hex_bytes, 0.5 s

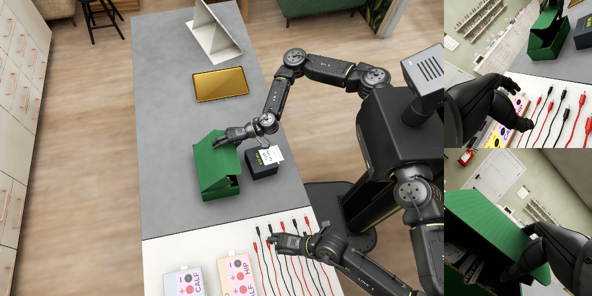R -34 1005 586, -55 83 -11, -81 -56 -17, 79, tips 12 -3 105, 20 89 104, 5 88 105, -8 35 52, -18 34 47. L 156 984 202, -9 100 3, 95 9 -31, 60, tips 12 -3 104, 20 -76 105, 5 -75 105, -8 -34 56, -18 -33 50. Base. Camera 1156, -4 86 50, 100 4 0

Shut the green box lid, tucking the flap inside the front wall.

8027F481479F80880638780187B7FD7FB7A68147FB7C78018027FC7ED7F97FF7E8800800800800800800413800800800800800800800800800800800800800800800800800800
